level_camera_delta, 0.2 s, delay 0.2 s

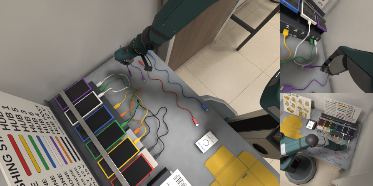R -93 602 345, 0 99 17, -100 -2 8, 0, tips 16 40 124, 18 50 125, 6 45 62. Base. Camera 719, -5 95 31, 100 5 0

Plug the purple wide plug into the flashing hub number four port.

R547509459517473501500t500517493i502484492m500499500
